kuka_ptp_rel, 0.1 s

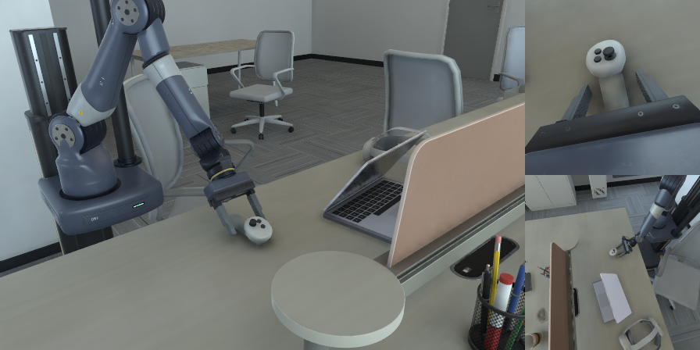R joints -39 43 108 -104 25 -45, 495 230 774, 67 1 -74, 1 -100 0, 76. Torso joints 406. Camera 1211 -247 1268, -74 55 -39, 61 79 -4

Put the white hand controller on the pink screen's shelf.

GRIP(35.9)
